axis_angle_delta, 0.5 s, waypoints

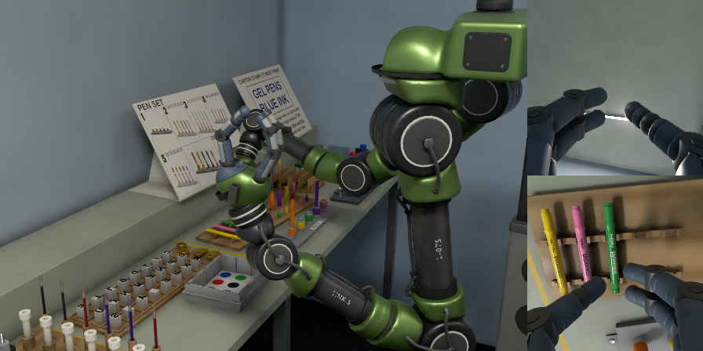R 718 -184 939, 4 1 -100, 4 -100 0, 16, tips 0 -17 146, 12 16 147, -12 16 147. L 277 387 1348, -22 2 98, 95 23 21, 16, tips 0 17 145, 12 -16 146, -12 -16 147. Base. Camera -247 1141 1545, 53 -79 -30, -83 -56 0

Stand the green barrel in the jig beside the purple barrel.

right position: 1.2 0.3 -5.5; rotation: -0.10 0.99 -0.06 2.6; gripper: 1.5; thumb: 0.0 0.0 0.0; index: 0.0 0.0 0.0; middle: 0.0 0.0 0.0
left position: -0.1 0.0 0.0; rotation: -0.40 -0.91 0.05 0.1; thumb: 0.0 0.0 0.0; index: 0.0 0.0 0.0; middle: 0.0 0.0 0.0
base: 0.0 0.0 0.0
